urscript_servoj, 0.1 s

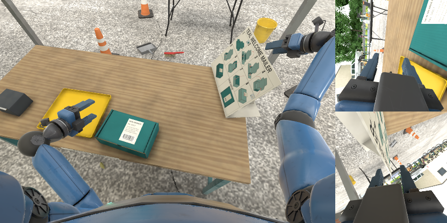R joints 34 51 71 45 -94 167, 718 -460 1108, 66 40 -64, -8 88 47, 44. L joints 42 -8 132 57 -87 -136, 466 311 1007, 82 -38 -42, -40 13 -91, 60. Torso joints 650. Base. Head 0 57. Camera 99 1 1562, 54 0 -84, 0 -100 0
servoj([0.5969, 0.8908, 1.2360, 0.7787, -1.6374, 2.9118]) # right
rq_move(136) # right
servoj([0.7267, -0.1324, 2.3114, 0.9873, -1.5138, -2.3781]) # left
rq_move(91) # left
set_torso([0.650])
set_base([0.000, 0.000, 0.0000])
set_head([-0.0013, 1.0015])

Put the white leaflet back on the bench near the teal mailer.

servoj([0.5860, 0.8917, 1.1711, 0.7595, -1.6157, 2.9071]) # right
servoj([0.7281, -0.1320, 2.3104, 0.9884, -1.5144, -2.3788]) # left
set_base([0.000, 0.000, -0.0003])
